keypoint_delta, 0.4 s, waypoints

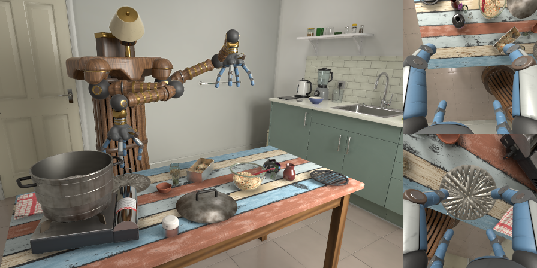R -390 494 1262, 0 100 0, -98 0 -19, 135, tips 0 -78 179, 77 0 179, 0 77 179, -77 0 179. L 203 159 1659, 6 99 -15, -33 -12 -94, 195, tips 0 110 179, 110 0 179, 0 -110 179, -110 0 179. Camera 641, 0 28 96, 100 -1 0

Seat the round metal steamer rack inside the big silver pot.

R505548506505500501496502499t500500500i500500500m500500500r500500500 L499500499501501500501500500
